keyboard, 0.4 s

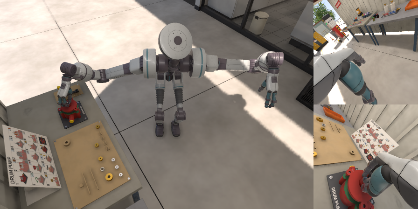R -658 1101 982, -9 99 -6, -33 -9 -94, 21, tips 20 38 153, 32 78 154, 8 80 154. L 706 970 909, 0 100 0, -2 0 100, 119, tips 21 14 152, 30 -130 154, 6 -130 154. Base. Camera 1230, 0 75 66, 100 0 0

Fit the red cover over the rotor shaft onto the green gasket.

R> f10 x15
